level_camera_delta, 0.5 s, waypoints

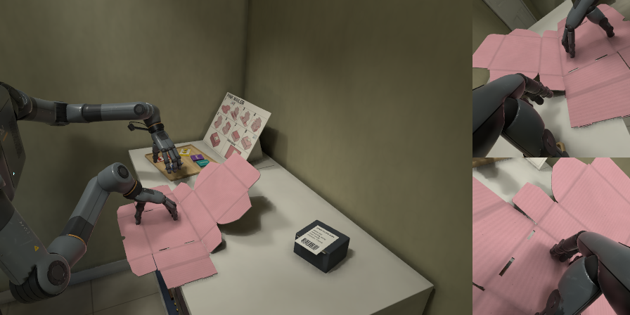R -258 666 929, 4 100 2, 90 -4 43, 96, tips 17 -12 121, 29 106 123, 6 107 124, -18 107 121. L -279 592 1186, 0 100 0, -71 0 70, 96, tips 17 13 122, 29 -106 124, 6 -107 125, -18 -107 121. Base. Camera 681, 1 42 91, 100 -3 0

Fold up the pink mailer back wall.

R514468485499498504489t500516503i499494501m500493501r501494500 L512502446500512500500t500500500i500499500m500500500r500500500 B500500500
